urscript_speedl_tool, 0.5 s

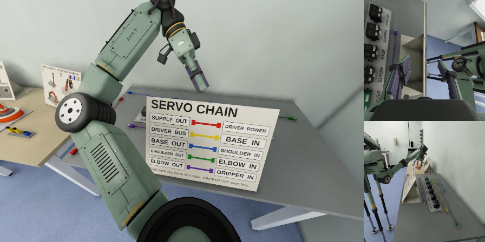R 61 191 357, 47 73 -49, -14 -48 -86, 64. Base. Camera 502, 0 70 72, 100 0 0

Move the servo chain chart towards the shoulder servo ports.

speedl(in_tool([0.000, 0.002, 0.113, 0.00, 0.00, 0.00]), a=5)
rq_move(161)
set_base([0.000, 0.000, 0.000])
